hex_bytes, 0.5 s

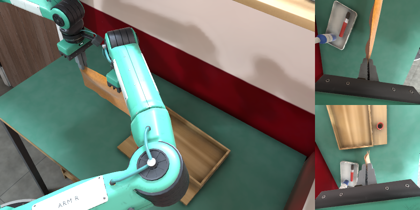R -56 683 629, 6 100 7, -61 9 -79, 2. L -221 687 760, 5 100 6, -62 8 -78, 2. Base. Camera 883, 4 76 65, 100 -5 0

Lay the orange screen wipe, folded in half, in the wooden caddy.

CEE47785890E805821FFFCDD44185290980582BFFF800800800
